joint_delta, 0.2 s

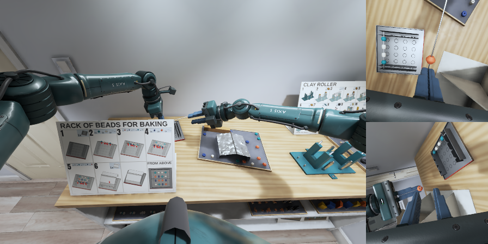R joints 82 44 -100 89 -42 23 23, 568 -65 194, 34 81 -47, -10 -47 -88, 25. L joints 96 17 -110 62 -67 68 -46, 582 71 170, 2 -21 -98, -100 -7 0, 1. Torso joints 485. Base. Camera 113 -4 571, 76 -3 -65, -4 -100 0

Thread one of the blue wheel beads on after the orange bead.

R591544426511438560537500 L500500500500500500500499 B500500500
